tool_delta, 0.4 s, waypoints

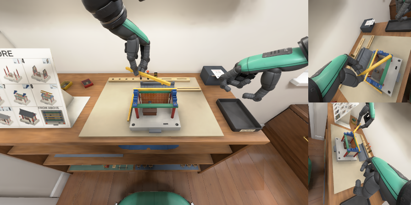R 236 204 222, -1 100 0, -77 -1 64, 17, tips 17 25 107, 17 70 108, 6 44 74, -10 40 66, -21 39 59. L -50 169 300, -7 99 -11, -56 -13 -82, 4, tips 15 -36 124, 24 -55 125, 7 -55 125, -10 -43 56, -22 -42 51. Base. Head 0 33. Camera 392, 0 73 68, 100 0 0

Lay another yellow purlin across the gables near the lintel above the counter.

R500500500500500500501t500500500i500500500m500500500r500500500l500500500 L520506508496505464496t501490497i499504499m500504498r500500500l500500500 B500500500 E500500
